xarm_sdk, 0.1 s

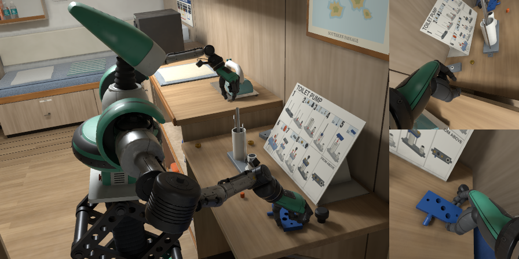R 460 -298 815, 2 9 -100, 99 -12 1, 50, tips 15 15 124, 24 80 125, 6 80 125, -9 40 58, -21 39 53. L 493 379 974, -1 -1 -100, -64 77 0, 11, tips 15 -28 124, 15 -66 126, 6 -44 74, -10 -40 66, -22 -39 60. Base. Camera 65 -1104 1550, 15 89 -42, 97 -21 -10
right.set_servo_cartesian([460.3, -297.5, 815.1, 179.6, -5.5, 83.0])
right.set_gripper_position(444)
right.move_thumb(15.0, 15.0, 124.3)
right.move_index(24.0, 79.9, 125.3)
right.move_middle(6.2, 80.4, 124.8)
right.move_ring(-9.4, 39.6, 58.5)
right.move_little(-20.9, 39.2, 53.2)
left.set_servo_cartesian([492.8, 378.8, 973.8, 180.0, -0.5, -140.4])
left.set_gripper_position(102)
left.move_thumb(15.4, -28.1, 124.2)
left.move_index(15.3, -65.6, 125.6)
left.move_middle(6.4, -43.6, 74.2)
left.move_ring(-9.9, -40.2, 66.0)
left.move_little(-21.5, -38.9, 59.8)
base.move(0.0, 0.0, 0.0)

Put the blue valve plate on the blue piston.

right.set_servo_cartesian([460.8, -294.9, 832.0, 179.8, -5.6, 83.0])
right.set_gripper_position(314)
right.move_thumb(17.3, 43.8, 117.4)
right.move_index(22.7, 63.3, 122.5)
right.move_middle(5.5, 65.8, 121.8)
right.move_ring(-9.4, 40.6, 57.4)
right.move_little(-20.9, 40.2, 52.0)
left.set_servo_cartesian([492.9, 378.7, 973.8, 180.0, -0.5, -140.4])
left.set_gripper_position(104)
left.move_thumb(15.3, -28.0, 124.2)
left.move_index(15.7, -65.3, 125.5)
left.move_middle(6.3, -43.7, 74.4)
left.move_ring(-10.0, -40.3, 65.4)
left.move_little(-21.3, -38.8, 59.8)
